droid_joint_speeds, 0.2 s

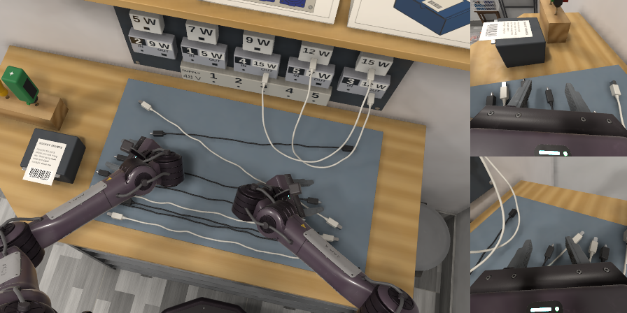R joints 38 27 -73 91 -10 -110 -53, 511 -194 67, 39 -72 -57, -88 -48 0, 62. L joints 31 36 -57 89 -17 -106 -49, 519 314 62, 24 78 -57, 96 -29 0, 62. Torso joints 779. Base. Camera 149 -68 1202, 35 7 -93, 21 -98 0

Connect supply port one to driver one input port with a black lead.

[-0.01, -0.03, 0.01, -0.06, 0.01, -0.01, 0.01, 0.44, 0.01, -0.03, -0.01, -0.05, 0.01, 0.00, 0.01, 0.44, 0.000, 0.000, 0.000, 0.00]
